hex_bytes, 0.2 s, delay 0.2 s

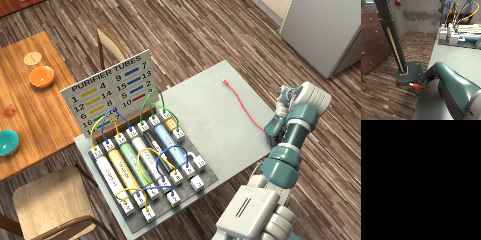R 418 1277 609, 32 81 -49, -84 1 -54, 5, tips 15 31 125, 16 58 126, 6 44 73, -10 40 65, -21 39 58. Base. Camera 2092, 0 87 50, 100 1 0

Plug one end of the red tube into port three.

800800800800800800E4C8008008007FA80E80080080080D80080080C800800800800800800
